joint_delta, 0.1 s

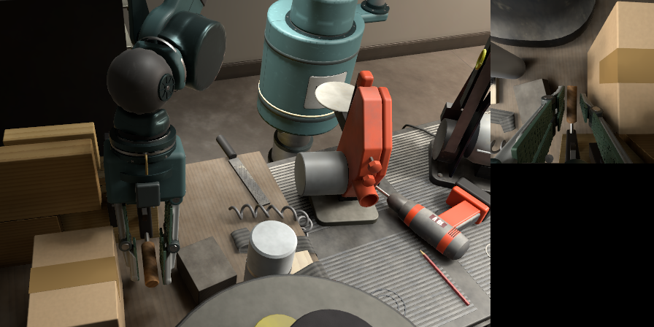R joints 45 38 130 7 78 -39, 726 -642 73, 23 -6 -97, -11 -99 4, 35. Torso joints 177. Camera 1201 -701 738, -67 29 -68, 33 94 8

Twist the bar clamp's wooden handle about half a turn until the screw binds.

R500500500500500500465
